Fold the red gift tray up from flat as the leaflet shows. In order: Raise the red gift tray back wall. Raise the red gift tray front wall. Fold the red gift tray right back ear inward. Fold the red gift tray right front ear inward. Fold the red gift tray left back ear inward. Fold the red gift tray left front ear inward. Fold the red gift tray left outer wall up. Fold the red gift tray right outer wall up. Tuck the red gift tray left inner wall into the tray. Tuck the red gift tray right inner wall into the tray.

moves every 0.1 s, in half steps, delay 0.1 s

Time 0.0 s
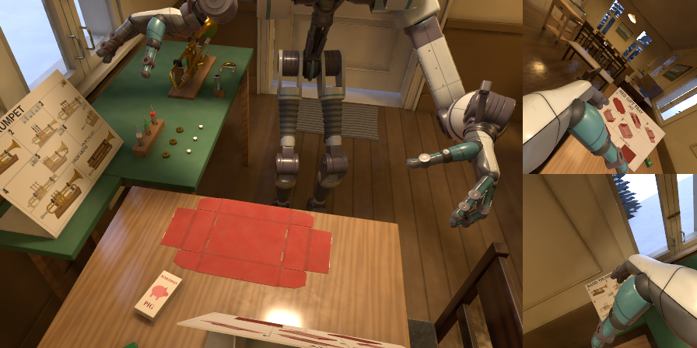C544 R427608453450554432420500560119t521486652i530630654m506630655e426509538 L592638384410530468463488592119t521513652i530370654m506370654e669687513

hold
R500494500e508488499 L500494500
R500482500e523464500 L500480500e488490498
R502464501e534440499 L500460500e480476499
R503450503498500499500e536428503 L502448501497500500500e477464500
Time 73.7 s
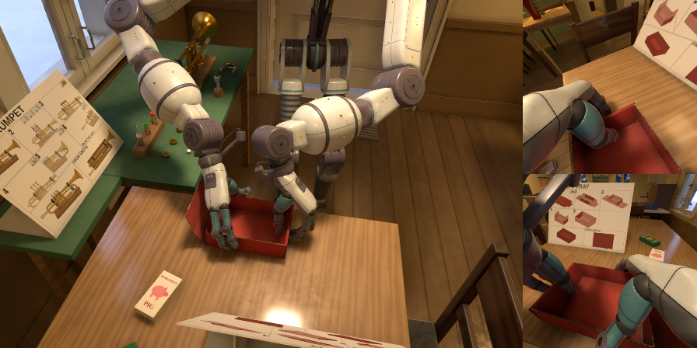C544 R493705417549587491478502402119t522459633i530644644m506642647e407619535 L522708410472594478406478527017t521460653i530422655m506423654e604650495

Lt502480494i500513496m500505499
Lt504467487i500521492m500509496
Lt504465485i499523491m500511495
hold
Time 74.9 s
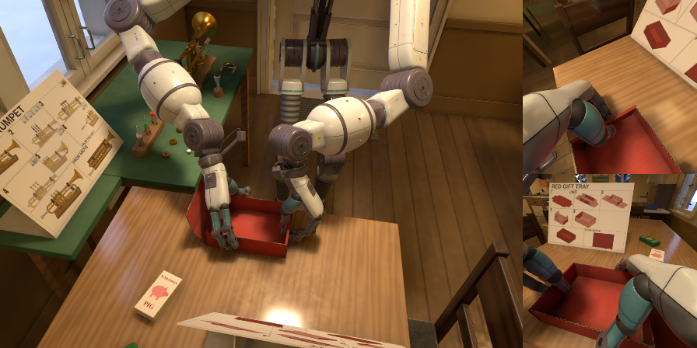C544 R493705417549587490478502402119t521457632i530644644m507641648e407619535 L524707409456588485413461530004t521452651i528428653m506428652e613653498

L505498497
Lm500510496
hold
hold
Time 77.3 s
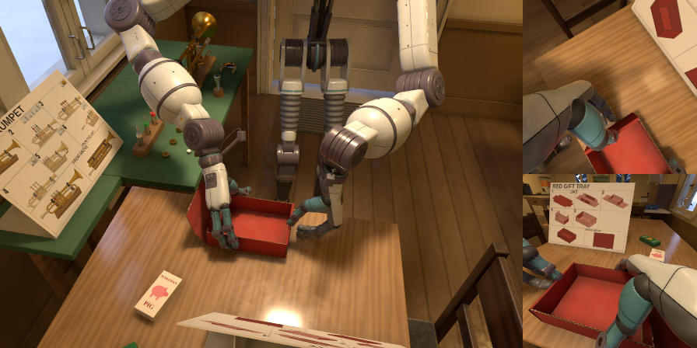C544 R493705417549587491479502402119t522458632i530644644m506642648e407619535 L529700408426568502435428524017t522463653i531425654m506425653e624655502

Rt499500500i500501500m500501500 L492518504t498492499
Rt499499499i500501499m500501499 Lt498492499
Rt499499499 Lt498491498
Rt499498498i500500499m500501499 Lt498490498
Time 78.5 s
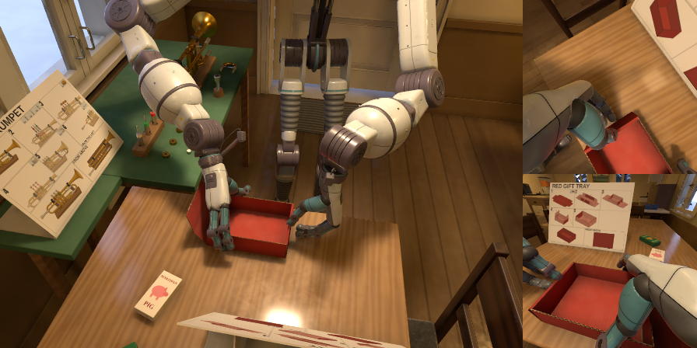C544 R493705417549587490478502402119t520455629i530659630m506660632e407619535 L529699408426567502435428524014t522460652i531425654m506425653e624655502

L496522502t498488497
R498502496 Lt498488497
Lt498487497
Rt501500500
hold
Lt498486496
Rt501500500
L495516503499500494500t498487496i500499500m500499500
L495480506497498485500t498492497i500495500m500495501
Rt500501500 L495442506490498477500t498499498i499491500m500491501e496478473
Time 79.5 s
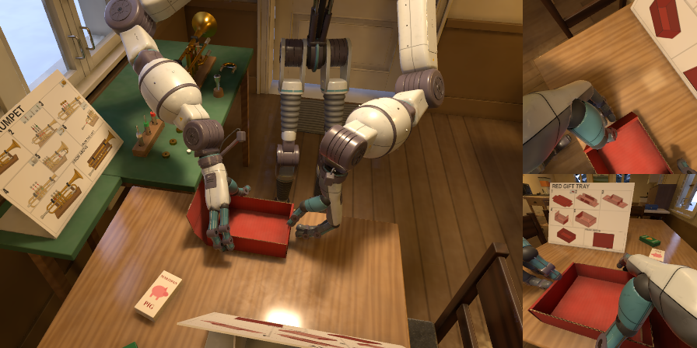C544 R493705417549587491478502402119t522455629i530659630m506660632e407619535 L529699408427568501434429525013t521458652i531425654m506424653e624655501

L492438501486510479500t498509500i499488500m500488501e503470467
L493462499487524482500t501521502i499487500m500488500
L496488502488534486500t502520502i500490500m500491500
L497488497489536488500t502514502
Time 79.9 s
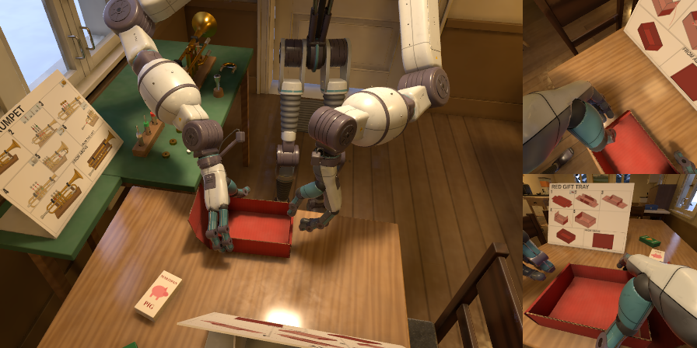C544 R493705416549587491479502402119t521456631i530659630m506660632e407619535 L528690409438578502428442537035t520466652i530411654m506411654e625650495

L498490499489536488500t501507501m500497500
L494492501489534488500
L494492501488534490500
L494494501488534490500e518480484
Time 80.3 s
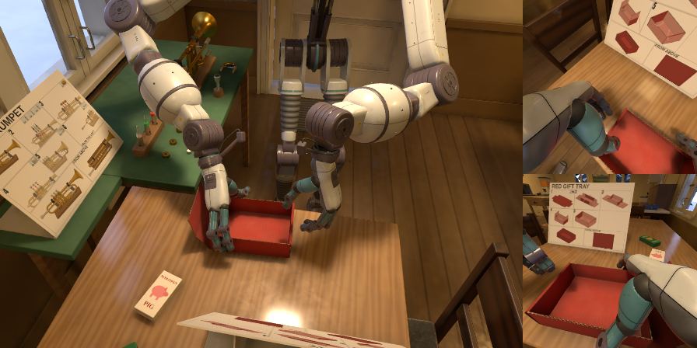C544 R493705416549587491478502402119t521457631i530659630m506660632e407619535 L527687409446583509436452560049t521477653i530407654m506407654e628646492

L494496501488536490500
L493496499488536490500
L493498502489534488500
L493498502489534488500
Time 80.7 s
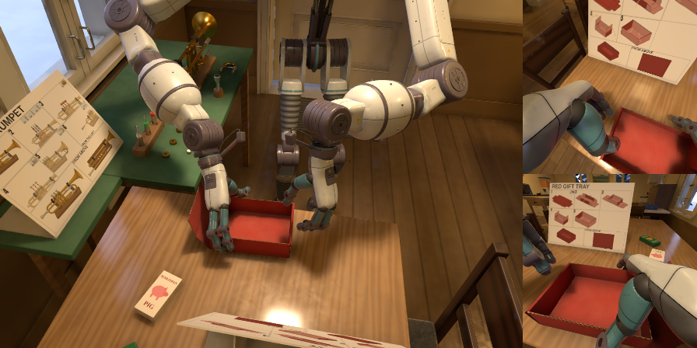C544 R493705416549587491478502402119t521457631i530659630m506660632e407619535 L527686409455588514450463578050t521477653i530407654m506406654e632642489

L492498501488534490500
L490500502488534490500e514480486
L488500503488534490500
L482502506489534488500
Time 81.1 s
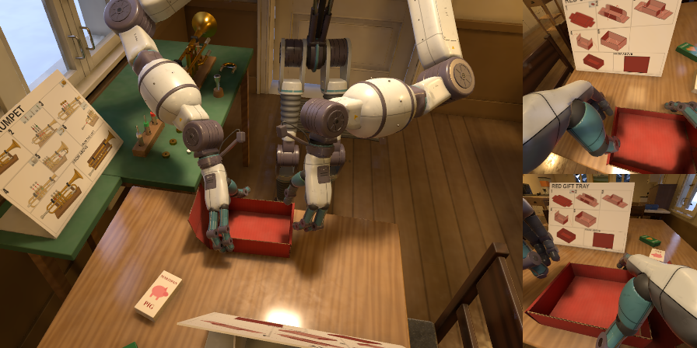C544 R493705416549587491478502402119t521457631i530659630m506660632e407619535 L525686409467593515468474591050t521477653i530407654m506406654e634638486

R500502500 L477504507490534490500
L472504509489536491500
L470508509488534490500
L468508511488534490500
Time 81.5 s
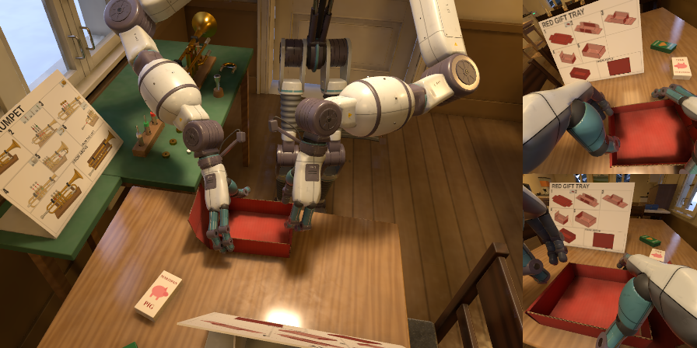C544 R493705416549587491478502402119t521457631i530659630m506660632e407619535 L521687411478596514491483598050t521477653i530407654m506406654e633636484

L468510511488534490500e493484487
L471512510488534490500
L475516508488534490500
L479518507489534488500
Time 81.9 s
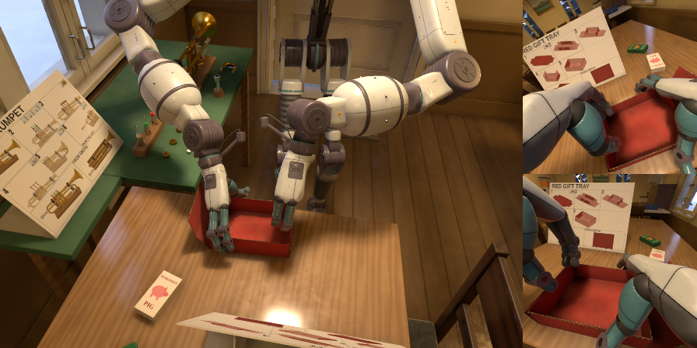C544 R493705416549587491478502402119t521457631i530659630m506660632e407619535 L515689413489599509514492599050t521477653i530407654m506406654e631633481

L486530504489534488500
L492544504489534491500
L497574503491528492500e501510506
L500592503492522494500e494518511
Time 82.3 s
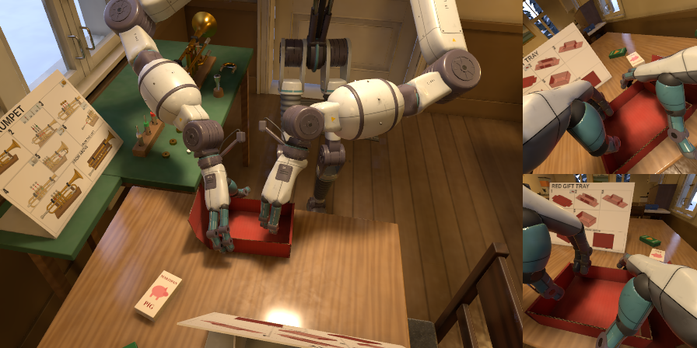C544 R493705416549587491478502402119t521457631i530659630m506660632e407619535 L513696413498600503537498593050t521477653i530407654m506406654e631632481

L500586503495512496500e490522515
R500492500 L500560500
R500456500e486472499 L500530500
R500428500e477458500 L502528504502500501500
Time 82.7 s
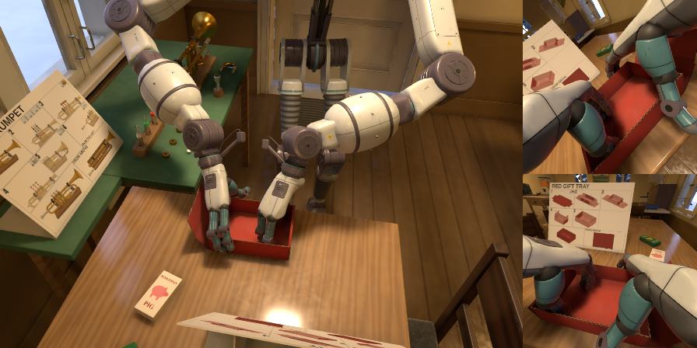C544 R493703416549587490478501402119t521457631i530659630m506660632e406617535 L512708413501600500544500590051t521479653i530408654m506406654e629635482

R498440496e481466498 L503528503
R498476496
R500500497 Lt502499501i501499501
hold
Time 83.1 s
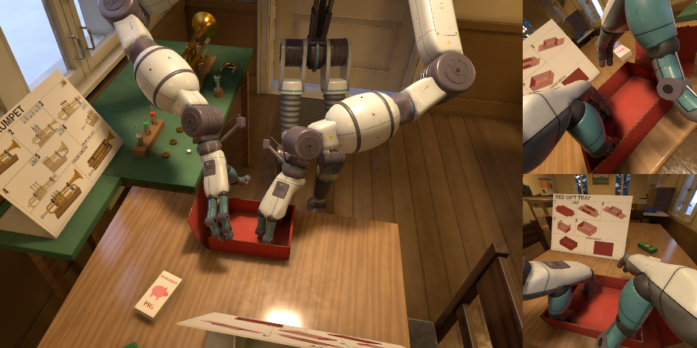C544 R493694417549587491478502402119t521457631i530659630m506660632e404613535 L513708413500600500545500590051t520478653i529407654m506406654e629635482

hold
Li501499501
R498498493
R498496493 Lt503499501
R498498493
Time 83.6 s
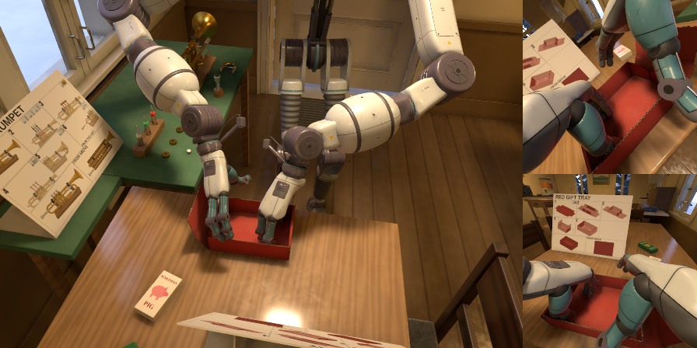C544 R493694417549587491479502402119t521457631i530659630m506660632e404612535 L513708413499600500545500590050t521478653i530407655m506406654e629635482

hold
Lt503499500
hold
R498486496503504497500t501503503i500497504m500496504
R497458495509510492500t501506507i500494507m500493507 Li501498500
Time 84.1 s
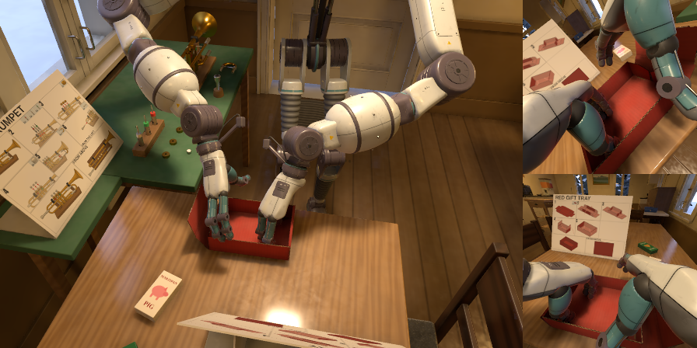C544 R493693417549587491478502402119t521457631i530659630m506660632e404612535 L513708413499600500545500589050t521478653i530407655m506406654e629635482

R492436494514516488500t500510510i500491510m500490509
R488436493517518488500t500511509i500489510m500489509
R479444494517518488500t500511508i500488509m500489509
R466446491517518488500t500509505i500488508m500489508
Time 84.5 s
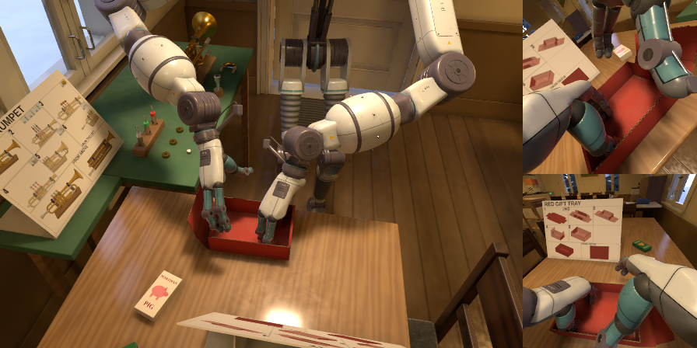C544 R492681416555583493468513406119t521467641i530649641m506649642e401606535 L513708413500600501545500589050t521477653i530407654m506406654e629635482

R455450492518518487500i500489508m500489508
R449458493518518487500t500504501i500489507m500489507
R445466495516518487500t500503502i500489507m500488506
R446478497516518487500t500504502i500488504m500488503
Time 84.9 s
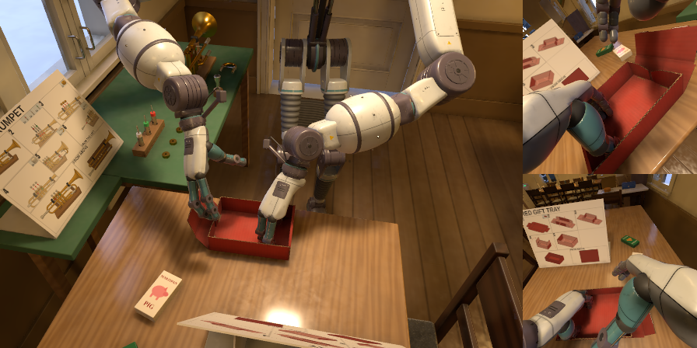C544 R485672416561579495459526413119t521475645i530637650m506637651e398600536 L513708413500600501545500589050t521477653i530407654m506406654e629635482

R444488499518518487500t500506504i500488503m500488502e487468513 Lt503498500
R442496502518518487500t500508504i500488501m500489500e487470513
R436502503517518488500t500509505i501493499m500489500e487472516
R431510509517518488500t500510504m500489500 Li500498501
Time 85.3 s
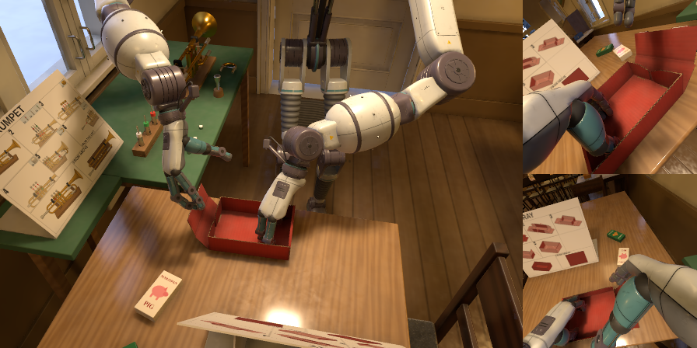C544 R472668417568573496451542424116t521483650i529618656m506620654e395593540 L513708413500600501545500589051t521478653i530407654m506406654e629635482

R424504506517520488500t500510503i500496499m500489500
R421506509518520487500t500510501i500494500m500489500
R423506507518518487500t500509500i500491500m500489500
R427508508517518488500t500509500i500489500m500489500
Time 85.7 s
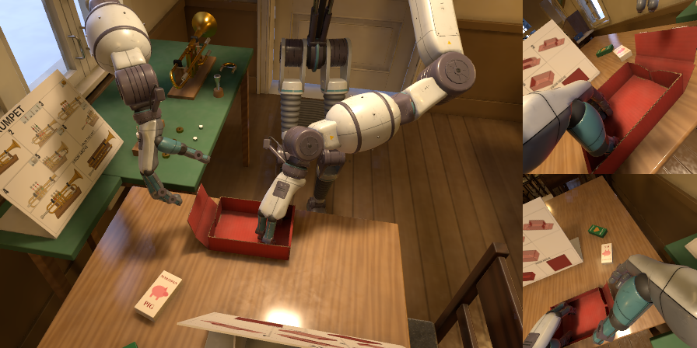C544 R460668419573568495446554435097t521494654i530613655m506608654e393589544 L513708413499600500545500589050t521478653i530407655m506406654e629635482

R435508507517518488500t500510500i500489500m500489500
R447510506517518488500t500511500i500489500m500489500
R460512501517518488500t500511500i500489500m500489500
R473516499517518488500t500511500i500489500m500489500
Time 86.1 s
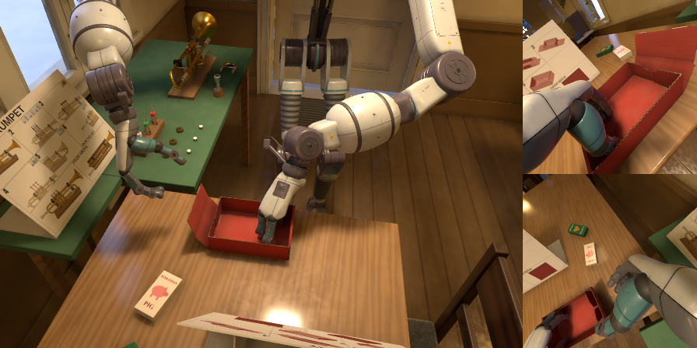C544 R446669421579561493444567452067t521508653i530598655m506593655e392586546 L513708413499600500545500589050t521478653i530407655m506406654e629635482

R484522497517518488500t500511500i500489500m500489500
R488534498517518488500t500511500i500489500m500489500
R491548498518520487500t500511500i500489500m500493500
R491558498518520487500t500511500i500489500m500495500 Lt504497501
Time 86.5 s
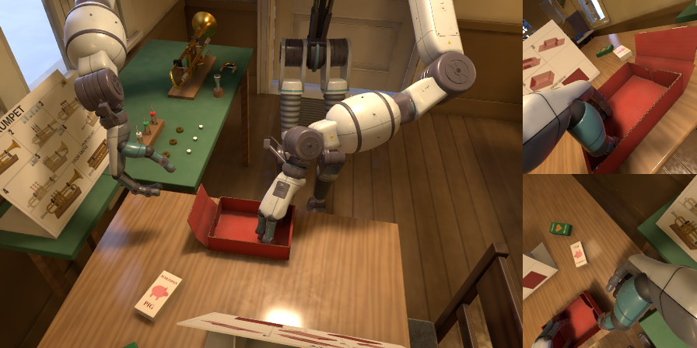C544 R443672421583555489445576466044t521519653i530586655m506581655e392588545 L513708413499600500545500589050t521478653i530407655m506406654e629635482

R494564498517518488500t500512500i500494500m500496500
R500566497517518488500t500512500i500495500 Li500497500
R511568496516518487500t500512500e516534480
R531568494514516488500t500503499i500496499m500498499e519536477
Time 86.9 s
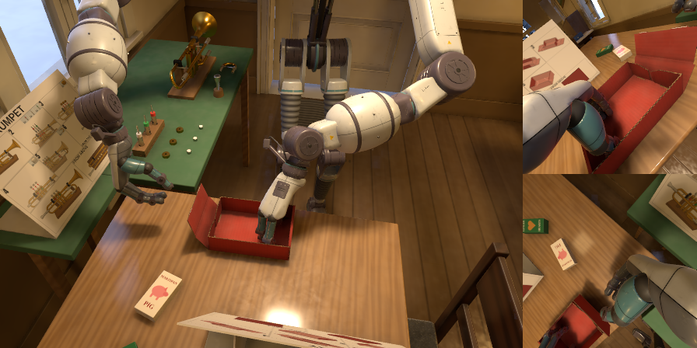C544 R443685421586548484450585485020t521535653i530575655m506574655e396597541 L513708413500600501545500589050t521477654i530407655m506406654e629634482

R536556490511512493500t501512496i500490497m500495498 Lt504498500
R522532495507506498500t500502500i500501500m499500500
R505510497t500503500i500500499m499500500
R497502497t501508498i500496498m500498499 Lt504498500
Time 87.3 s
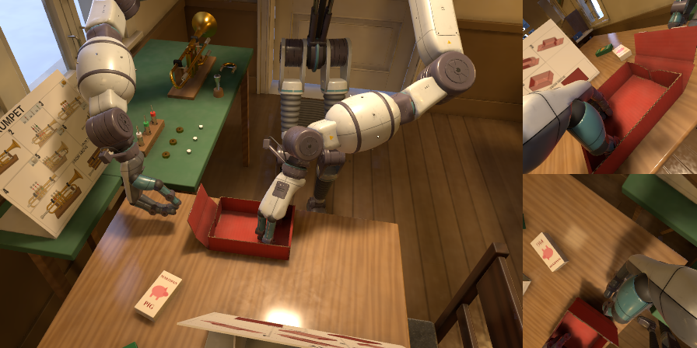C544 R448694420587545481454588494008t522543652i530570654m506572654e398601538 L513708413500600501545499589050t521477654i530407654m506406654e629634482

Rt500498501i500502501m500502501
Rt500499500i500503501m500501500 Li501498501
Rt499495502i500506502m500503501
R500506497
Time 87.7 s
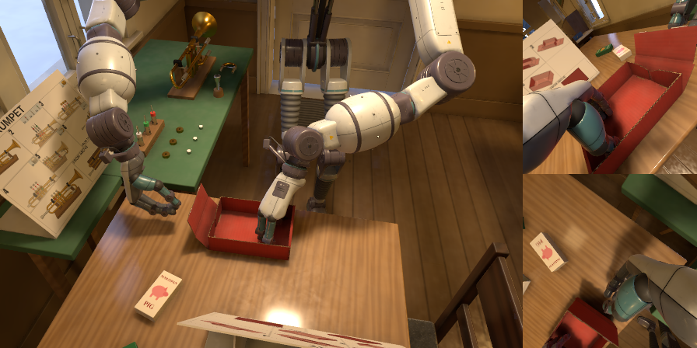C544 R448694420587545481453588494010t522543652i530572654m505573654e398601538 L513708413500600501545500589050t521477653i530407655m506406654e629634482

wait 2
Li500498500
hold
R501506496
R523512493
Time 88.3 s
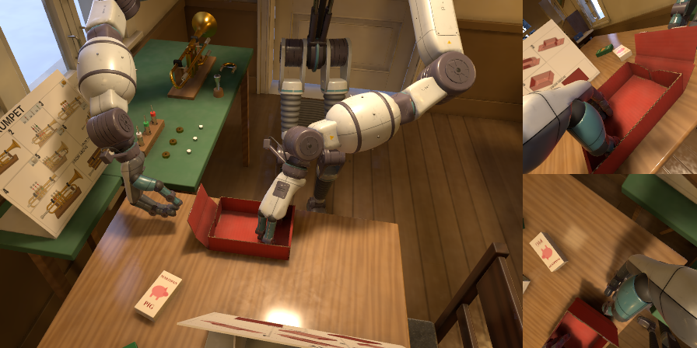C544 R448694420587545481453588494012t522541653i530574655m506574654e398601538 L513708413500600501545500589050t521477653i530407655m506406654e629634482

R550520489500500497500
R568526488
R570526487500500497500
R564514487499500494500
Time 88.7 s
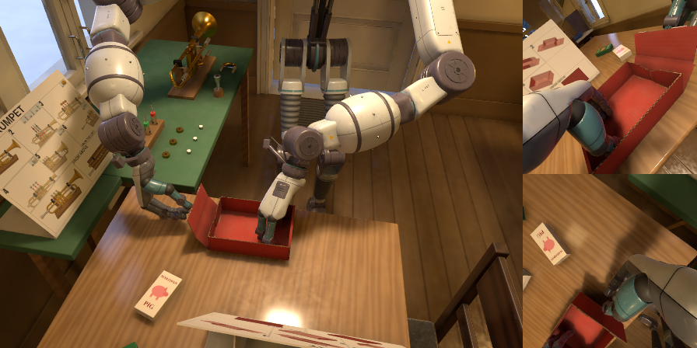C544 R459698419588544481454589494012t522541653i530574655m506574654e401606535 L513708413500600501545499589050t521477653i530407654m506406654e629634482

R558500488499500492500
R547496489499500489500
R537500492498498486500
R521508493500498487500
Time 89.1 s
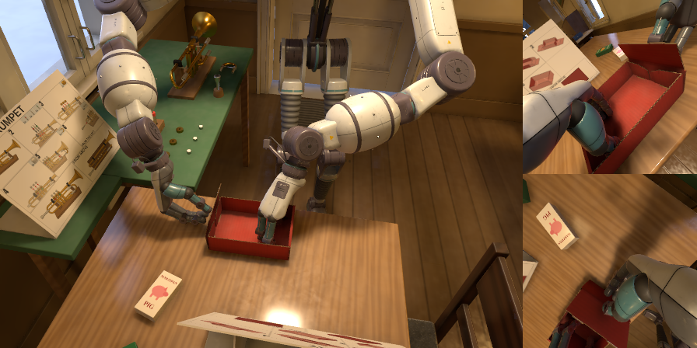C544 R470697417590538481460591493012t522542653i530574655m506574654e404610533 L513708413500600501545500589050t521477653i530407654m506406654e629634482

R507514495500498490500 Li500499501
R503518497500500500500
R504520498501502511500e499492489
R507516498504504524500t500502500 Lt504498500
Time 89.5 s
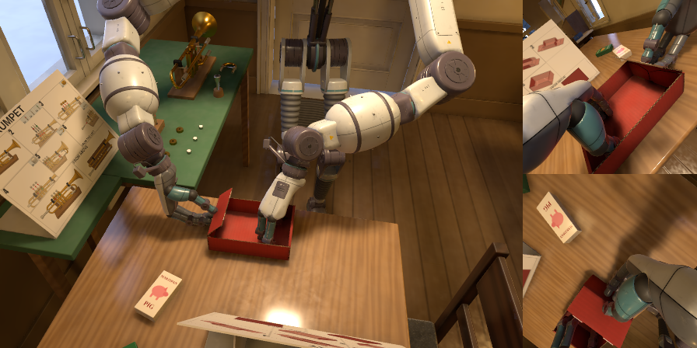C544 R472698416592535481463593492014t521539654i530574655m506573654e404611533 L513708413500600500545500589050t521478653i530407655m506406654e629634482

R510512498506504531500t500504499m500502501
R512510497505504535500t500506499m500501501
R514512496507504536500t500508498
R514510496504506537500
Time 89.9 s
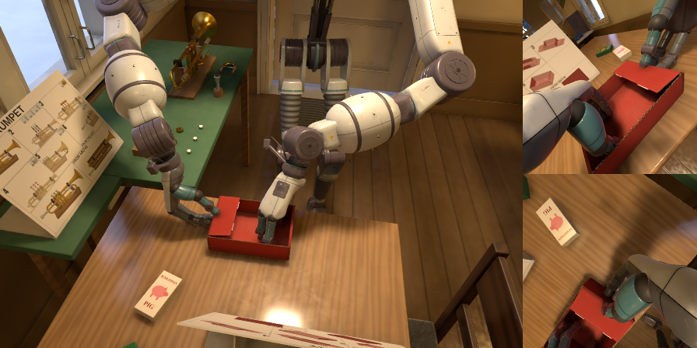C544 R473700416582554480445583496017t522537654i530574655m506575655e404608529 L513708413500600500545500589050t521477653i530407655m506406654e629635482

R514508496501506537500t500509498 Lt504498500
R511508496500504526500t500510498
R505508497m500499500
Rt500509498
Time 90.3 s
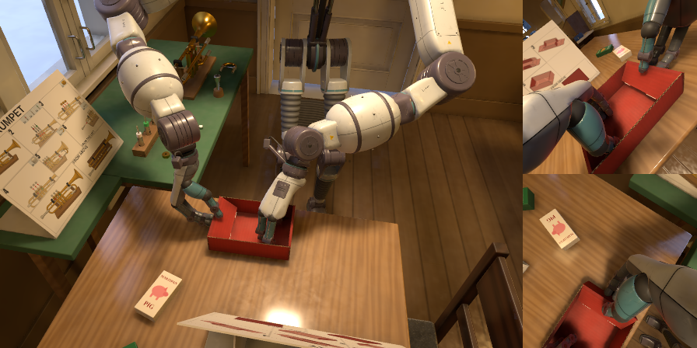C544 R474700416569569478429570499015t521540653i530574655m506575655e406608526 L513708413499600500545500589050t521477653i530407655m506406654e629635482

hold
Rt500509498m500498499
R501510496500500503500t500507498i500502500m500500499
R505510497498502512500t500506498i500503500m500501499 Li501498500
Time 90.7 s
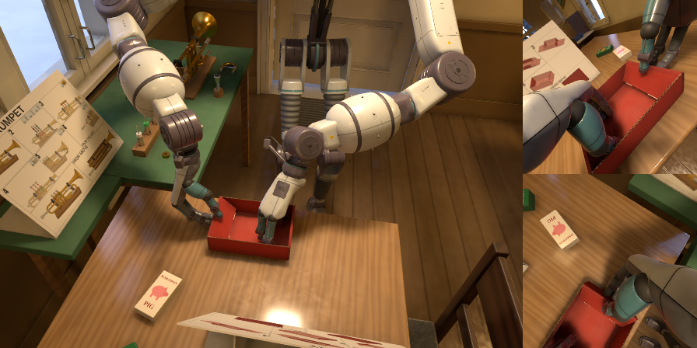C544 R474700416568570478428570499014t521541653i530574655m506576655e406608525 L513708413499600500545500589050t521477653i530407655m506406654e629635482

R510510498497504523500t500505498m501502499
R512512497498506532500
R514516498497508536500t500503499m500501500e523516468
R512518497496510537500m500500501 Li500499500
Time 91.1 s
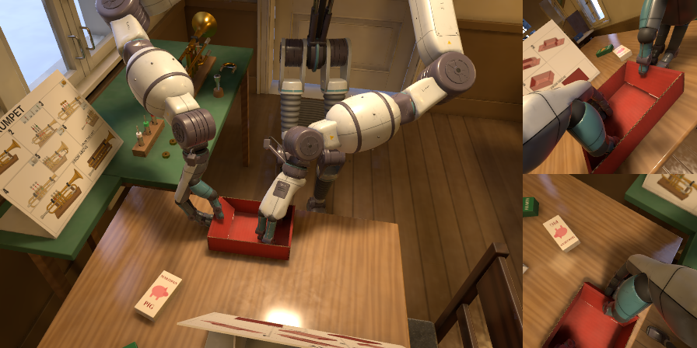C544 R475701416558578476420559499015t522542653i530577655m506577654e408609523 L513708413500600500545500589050t522477653i530406654m506406654e629635482

R511520499495510535500t499502500
R511520496497508533500t499501500
R509524495499508533500
R509526495502508530500t500501500i500499500m499499500 Lt504498501i500499501
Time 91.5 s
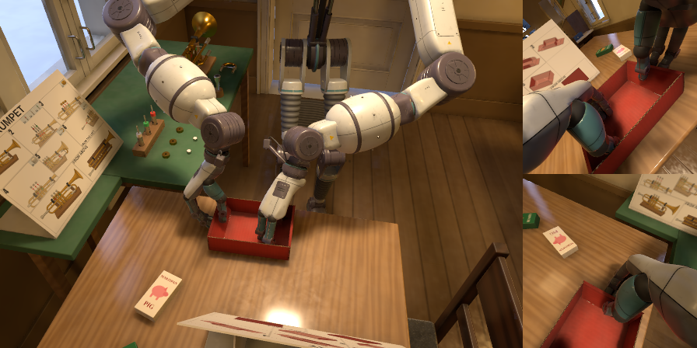C544 R477704416533589470407535503017t521541653i530578655m506578655e415615515 L513708413500600500545500589050t521477653i530406654m506406654e629635482

R508526496504508524500t500501500
R504518495503506515500
R501512496t500501500
Rt500500499i500498500m500498500
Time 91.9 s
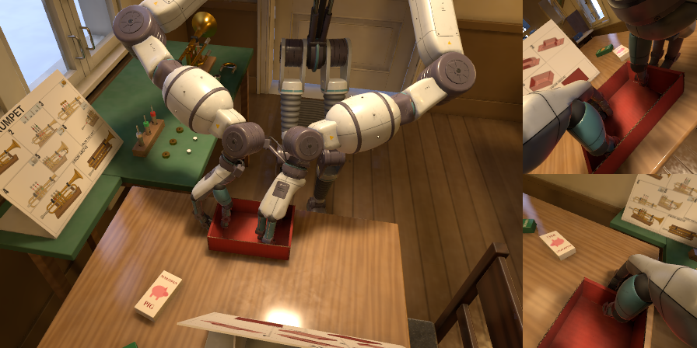C544 R477707416518594470403522508018t521540653i530578655m505578655e421619510 L513708413500600500545500589050t521477653i530407655m506406654e629635482

hold
Rt501505499i500495499m501497499
Rt502520495i499487496m501494498
Rt504532488i499479491m501489495
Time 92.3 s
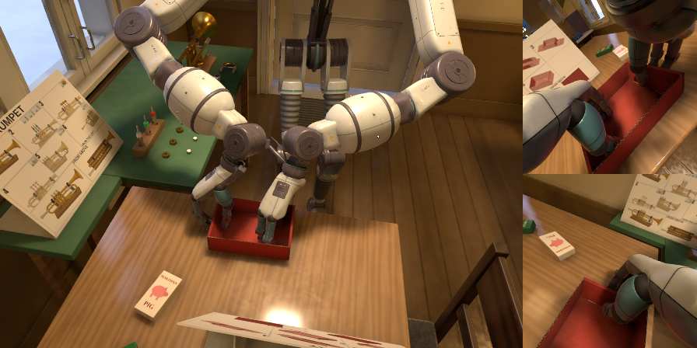C544 R477707416518594470403521508018t521539653i530578655m505577655e421619510 L513708413500600500545500589050t521477654i530407655m506406654e629635482

Rt504536485i499475490m500487495
R500506497500498497500t504533486
R497506497499498492500i500475490m501487495 Lt503498500
R497502497498496486500t504523490i500476490m501487495e479484517
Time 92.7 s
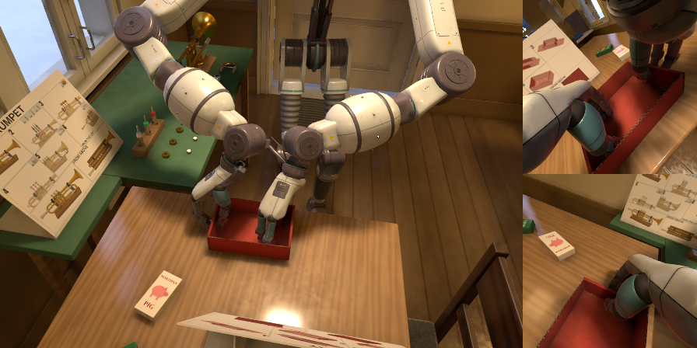C544 R476707416519594470403522508002t521552650i529574654m505574653e420618511 L513708413500600501545500589050t521478654i530407655m506406654e629635482

R496502499498494480500m501488495
R494502498498494480500
R493500499499494479500
R493500499499494479500t504526488
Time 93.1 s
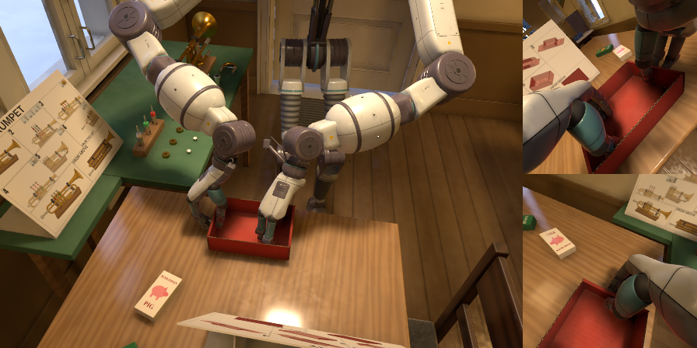C544 R476707416530590470406533505003t522550651i529573654m506573653e415615515 L513708413500600500545500589050t521478653i530407655m506406654e629635482

R491500498501494480500
R493500499501496483500
R494500498501498486500
Li500498500
